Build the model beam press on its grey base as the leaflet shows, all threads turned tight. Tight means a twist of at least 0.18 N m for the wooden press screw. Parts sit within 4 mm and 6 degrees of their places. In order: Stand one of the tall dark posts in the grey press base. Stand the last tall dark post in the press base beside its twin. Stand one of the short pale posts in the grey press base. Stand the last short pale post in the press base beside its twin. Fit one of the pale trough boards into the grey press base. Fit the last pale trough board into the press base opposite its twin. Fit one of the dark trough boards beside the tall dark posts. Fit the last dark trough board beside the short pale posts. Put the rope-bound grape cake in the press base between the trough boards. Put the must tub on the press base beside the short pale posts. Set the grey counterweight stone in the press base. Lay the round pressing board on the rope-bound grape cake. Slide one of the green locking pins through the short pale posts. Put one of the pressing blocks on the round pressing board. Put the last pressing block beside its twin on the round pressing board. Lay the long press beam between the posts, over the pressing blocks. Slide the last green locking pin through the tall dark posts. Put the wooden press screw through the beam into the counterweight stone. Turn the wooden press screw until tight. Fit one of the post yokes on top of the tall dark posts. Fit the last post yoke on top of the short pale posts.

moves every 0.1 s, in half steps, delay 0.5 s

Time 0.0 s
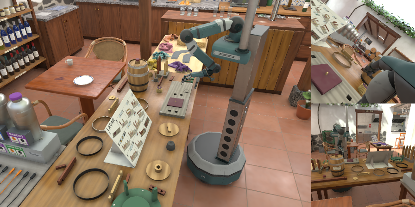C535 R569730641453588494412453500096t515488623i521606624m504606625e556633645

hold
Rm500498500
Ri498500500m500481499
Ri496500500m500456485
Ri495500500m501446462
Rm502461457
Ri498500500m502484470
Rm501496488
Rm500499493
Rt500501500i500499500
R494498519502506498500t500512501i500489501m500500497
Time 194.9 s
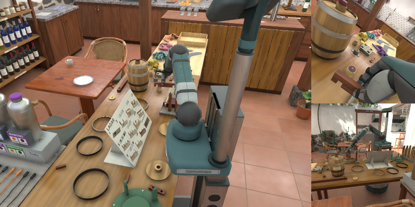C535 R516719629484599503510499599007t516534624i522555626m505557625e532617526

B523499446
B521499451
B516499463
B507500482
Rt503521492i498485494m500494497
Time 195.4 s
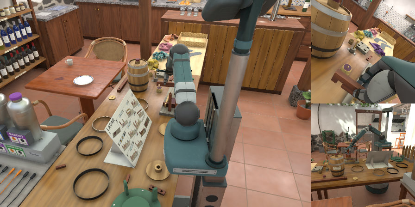C535 R525719631485599504518499598007t516534624i522555626m505557625e534617529

R500498498
hold
hold
R500500500
hold
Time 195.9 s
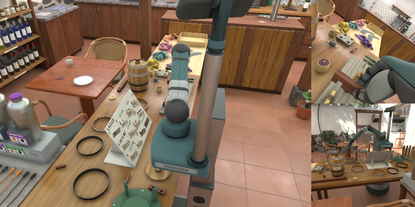C535 R541719634485599506531499595007t516534624i522555626m505557625e536617531

hold
R500500500
hold
R500502500t502520493m500495498
R500526500
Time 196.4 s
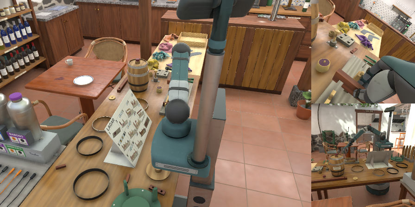C535 R541719634485599506531499595007t516535624i520556626m505556625e536617531

R498558498
R498570498
R500562500
R500536500
R500514498
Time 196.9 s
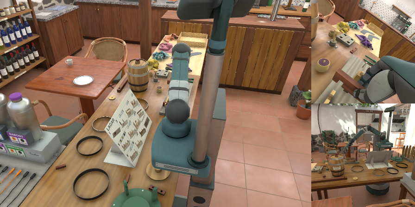C535 R541720634485599506531499595007t515535624i520556626m505557625e536619532

hold
hold
R498484500501496496500
R498474500501492494500
R496492497502490492500
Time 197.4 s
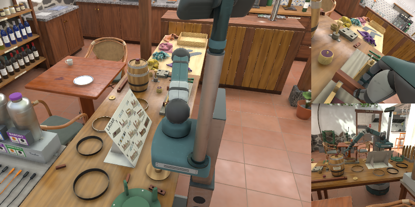C535 R541734634485599506531499595007t515535624i520556626m505557625e536626535

R496518497502490492500
R498530500
R500532500500498498500
R500526500
R500520500
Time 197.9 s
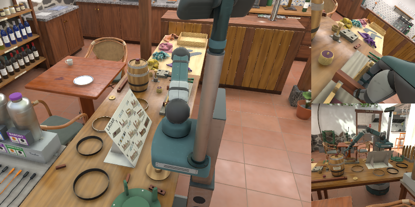C535 R541731634488599506527497596007t515535624i520556626m505557625e536624535

R500510500
hold
hold
hold
hold
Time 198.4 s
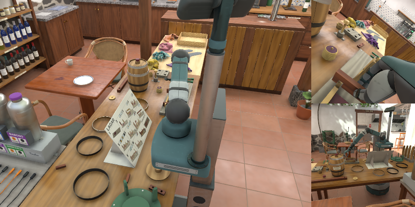C535 R540739634491599506523496597007t515535624i520556626m505557625e536629537

R500502498
R500506498
R500508498
R500510500
R500510500t501520492
R500510500
R500510500
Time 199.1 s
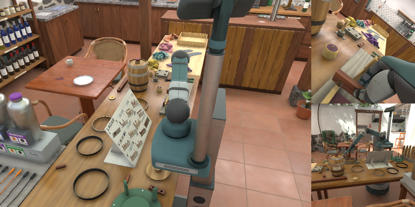C535 R540740634491599506523496597007t515535624i520556626m505557625e536630537

R500510500
R500510500
R500510500
R500510500
R500510500
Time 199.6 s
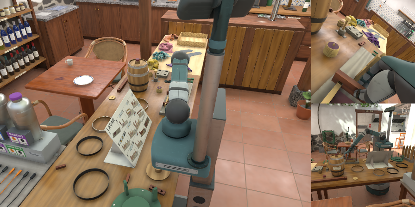C535 R540743634491599506523496597007t514535624i520556626m505557625e536632538

R500510500
R502510502
R502508502
R502510502
R502514502
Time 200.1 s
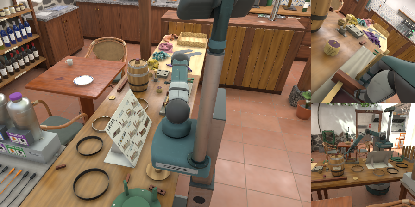C535 R540746634491599506523496597007t514535624i520556626m505557625e536634538

R500500500
hold
hold
hold
hold
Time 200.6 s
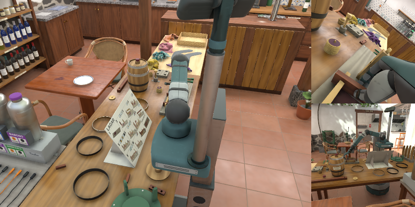C535 R540747634491599507523496597006t514535624i520556626m505557625e536636539

hold
R500496498500502502500
R501494496502502502500
R499494494504504503500
R497496493505504503500t503520493m500494497
R499496496504504503500
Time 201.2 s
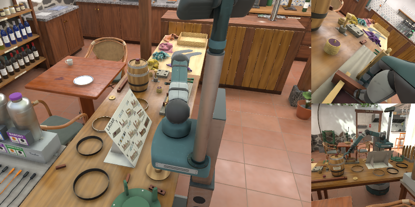C535 R540747634491599506523496597007t514535624i520556626m505557625e536635539

hold
R500502500
R500506500
R500506500
R500504500
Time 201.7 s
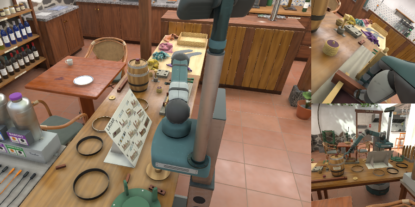C535 R540746633489599509526494596007t514535624i520556626m505557625e536633538

hold
hold
hold
R502500502500502500500
R502500502500504502500
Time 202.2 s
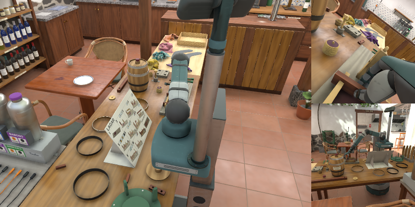C535 R540747633488599509527494596007t514535624i520556626m505557625e536634538

R501500504
R501500504
R502500502
hold
hold
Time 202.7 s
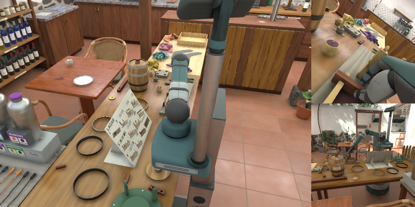C535 R540747634487599509528494596007t514535624i520556626m505557625e536635538

hold
R500500500
R500502500500498498500
R500504500
R500506500
R500506500
R500506500
R500506500
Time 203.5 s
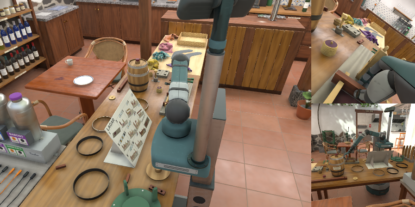C535 R541747634487599509528494596007t514535624i520556626m505557625e536635539

R500506500
hold
hold
hold
hold
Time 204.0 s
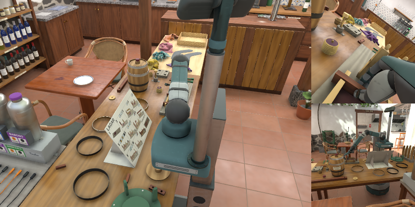C535 R541749634488599509527494596007t514535624i520556626m505557625e536637539

Rt502510497i500492497m500497498
Rt500499500i500499500m500499500
Rt500498500i500502500m500502500
Rt500496500i500504500m500504500
Rt500495500i500509499m500506500
Rt501496500
Rt501500500i501504500
Ri501500500
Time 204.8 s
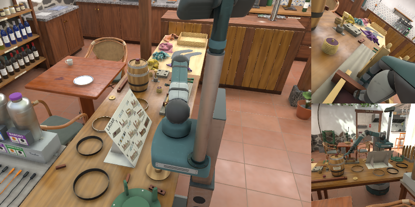C535 R541750634488599509527494596010t514533624i520557626m505558625e536637539

R500492500
R498480498
R498468498
R498460498
R500466498
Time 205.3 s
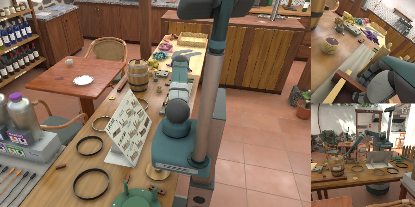C535 R541750634488599509527494596020t515529624i521565626m505564625e536637539

hold
hold
hold
hold
R496482481500498498500
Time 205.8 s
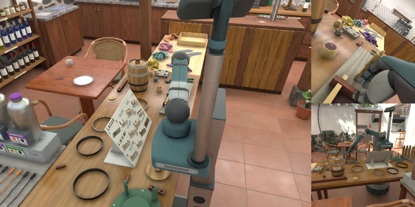C535 R541742634488599510527494596019t515530624i521564625m505564625e536631537

R494462460499494494500
R491446443498490491500
R491440433498488489500
R490438429498486489500
R490436429496486489500
R492434429496486489500
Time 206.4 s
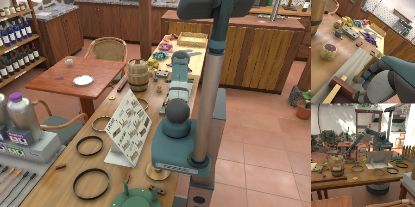C535 R540739631489599509526494596019t515530624i521564625m505564625e536625535

R491434431496486489500
R491438433496488491500
R492440435496488491500
R495448444498490491500
R496462456497492493500
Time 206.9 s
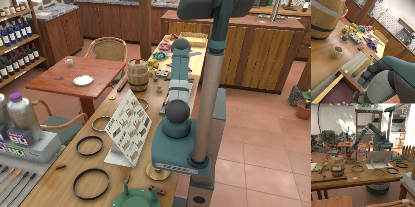C535 R538723613498600507514493599019t515530624i521564625m505564625e534603521

R496480477
hold
R500500500
R500500500500500500500
R500498500
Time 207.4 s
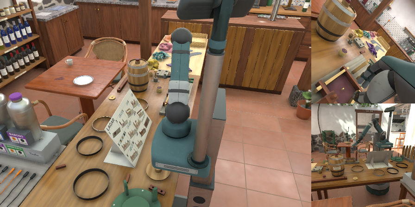C535 R537707596505600506502494600019t515530624i521564625m505564625e532589505

hold
B498500504
B495500510
B492500518
B489500525
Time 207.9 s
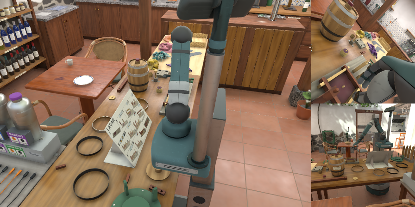C535 R536705594506600505501495600019t515530624i521564625m505564625e532588504

R498500500 B486500533
B482499540
B479499546
B477499550
R500500500 B474499556
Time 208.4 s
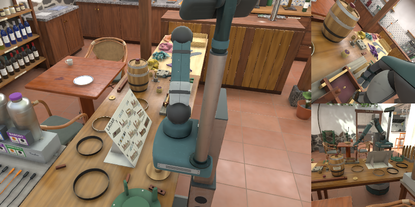C535 R534705593506600505497495600019t515530624i521564625m505564625e532588503

B471498563
R500500500500498500500 B470498567
B468498570
B466497574
R500500500500500500500 B464497578
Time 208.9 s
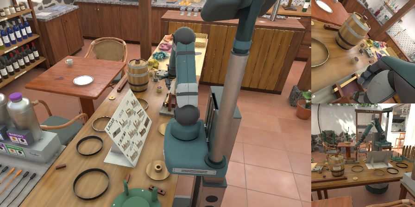C535 R521705588505600506481495598019t515530624i521564625m505564625e535588499

B463497579
B462497581
B462497582
B462497583
B462496583
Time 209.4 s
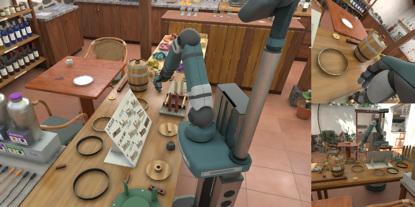C535 R504705576503600508455495589019t515530624i521564625m505564625e541588493

B462496582
B462497579
B463497576
B465497575
B466497573
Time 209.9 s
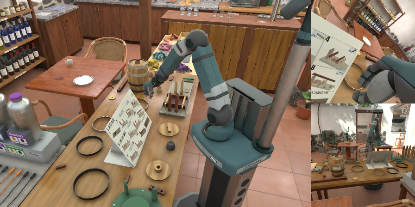C535 R489705556501600508429495571019t515530624i521564625m505564625e550588489

B467497569
B469497565
B472498560
B474498554
B477498550
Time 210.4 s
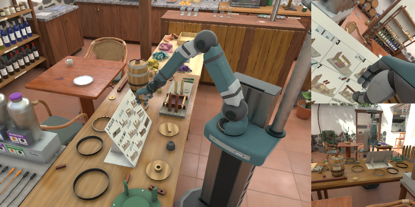C535 R480705534498600508412495546019t515530624i521564625m505564625e558588489

R500500502 B480498544
B483498537
B485499531
B488499525
B492499518
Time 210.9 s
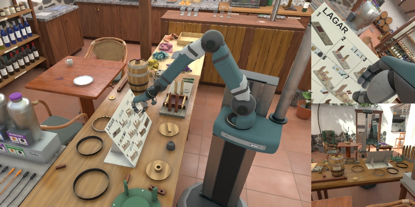C535 R479705515496600508403495524019t515530624i521564625m505564625e565588490

R500500500 B496499512
R500500500 B498499506
B494499499
B484499490
B473499479
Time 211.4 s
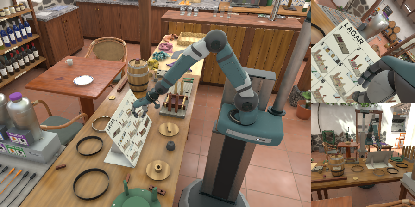C535 R480705507496600507401495512019t515530624i521564625m505564625e568588491

R501500506 B464500465
B455501456
B448502450
R502498502 B442503447
B437504444
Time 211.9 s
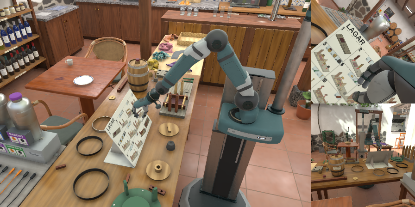C535 R481705510496600507401495511019t515530624i521564625m505564625e571588498

B433504443
B433505443
B433505444
R500500500500502500500 B435505448
B439505453
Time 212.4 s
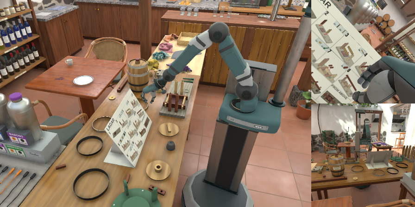C535 R495705557497600508404495526019t515530624i521564625m505564625e583588533

R500500500500500500500 B445504458
B451503466
R499500496 B459503472
B468503478
R499500498 B479502487
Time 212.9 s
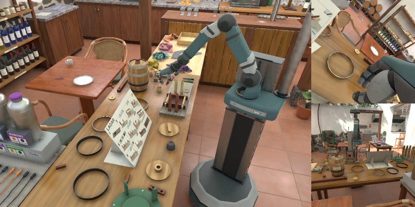C535 R525705614498600508411495546019t515530624i521564625m505564625e605588573

B490502497
hold
hold
R500500500
hold
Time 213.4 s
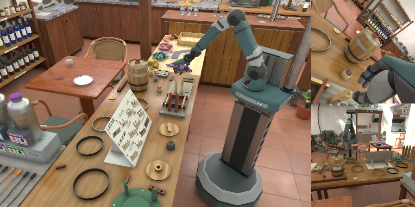C535 R549705646499600508418495556019t515530624i521564625m505564625e621588593

hold
hold
hold
B500500500
Rt500494502i500507502m500496497
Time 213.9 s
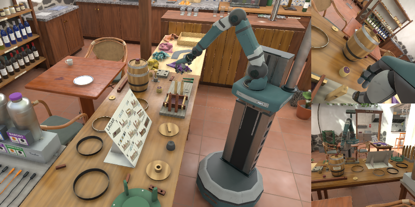C535 R549705646499600508417495556019t515530624i521564625m505564625e621588593

Rt500481503i498521503m500484484
Rt500469501i496533500m501480467
Rt500466497i495532496m502488461
Rt500476496m501495471
hold
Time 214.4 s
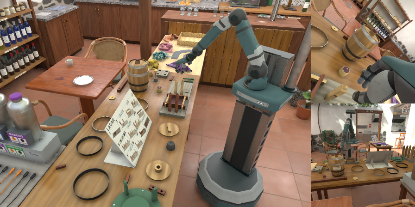C535 R549705647499600508417495556021t515529625i521566626m505563625e621588593

Rm500499494
Rm500501496
R493504503502498499500t500511501i499494501m500501497
R463518520505492496500t500516501i499489501
R433532537508484492500i500487501
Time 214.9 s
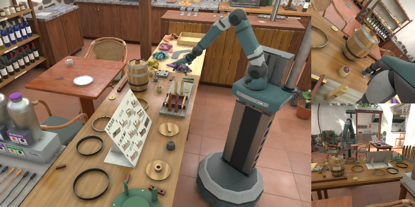C535 R549705647499600508417495556070t515489623i516605624m506543579e621588593

R415540546510480492500t500503501i500494501m500500499
R411540546510480492500t500511501i500487501m500500497
R410540544510480494500t500501500i500498500m501500500
R409544542510480494500m500500501
R412552539510480494500
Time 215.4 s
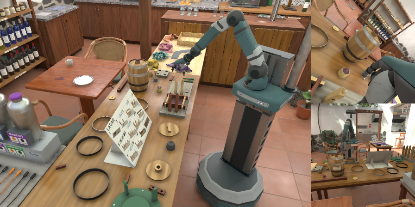C535 R542709651502599511414496551051t515502624i515594625m506544575e615593597

R422562532511482495500
R446580522507488497500
R470592512504494498500
R489584505
R497564499
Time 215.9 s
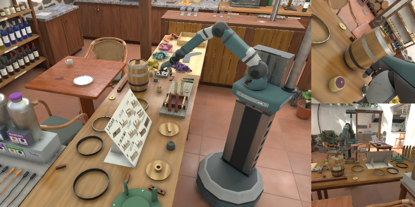C535 R518721663507598521406500534047t515505625i515590626m506544574e599615606

R501534497
R499510498
hold
hold
R500520500
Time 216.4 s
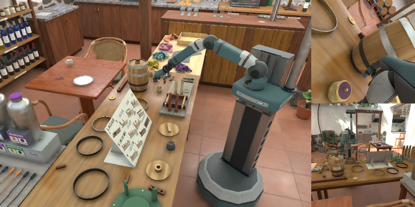C535 R510742667508597524404501528048t515504625i515590626m506544574e591635610

R499540503
R499544503
R500536500
R502526499
R500518500
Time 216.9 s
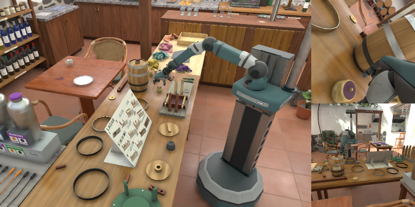C535 R510745667508597524404500528048t515504625i515590626m506544574e590637611

R500512500
hold
hold
hold
Rt500504500i500496500
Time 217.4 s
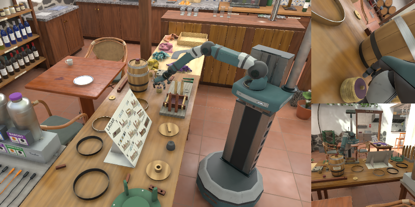C535 R510754667508597524404501528048t515504625i515590626m506544574e589645612

hold
Rt500504500i500496500
Rt500504500i500496500
Ri500496500
Rt500503500i500496500
Rt500503500i500495500
Rt500503500i500495500
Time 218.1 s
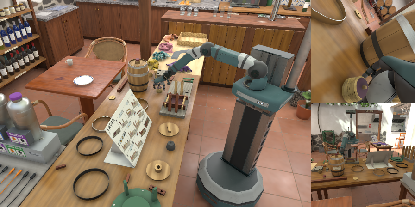C535 R510755667508597524404500528043t515507625i515587626m506544574e589645612

Rt500503500i500495500
Rt500503500i500495500
Rt500504500i500494500
Rt500499500i500499500
Rt501506499i501493499m500500499
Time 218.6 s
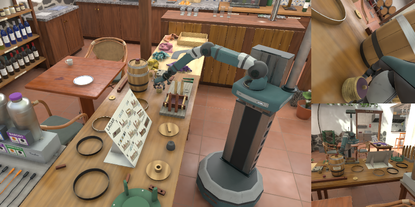C535 R510755667508597524404500528035t515512625i515580626m506544574e589645612

Rt501514498i501486497m500500497
Rt502520497i502482496
Rt501518497m500500497
R500492500t501520497i502481496m500500497
R500478500m500500497
R500462500m500500497
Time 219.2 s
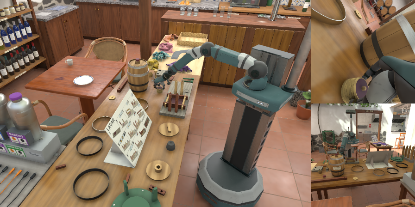C535 R510755667508597524404500528029t515515624i515574625m506544572e589645612

R500446500
R501430493m500500497
R508418482500498500500
R519426462500496500500m500500497
R531450435500494500500
R542474418500492500500
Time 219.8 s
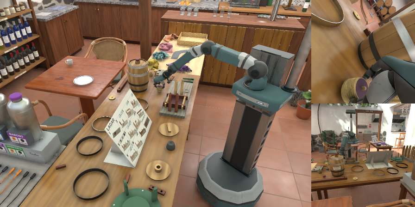C535 R510749667508597524404500528029t515515624i515574625m506544568e590639611

R546488412499492498500m500501499
R550496412499492498500
R553500413499492498500
R554502412499492498500
R558502415499492498500
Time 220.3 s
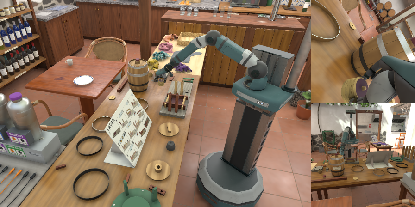C535 R515732656506597525403500525029t515515624i515574625m506544564e595618604

R559504419499492498500
R559508423499492498500
R547518437499492498500
R528534462
R512536482
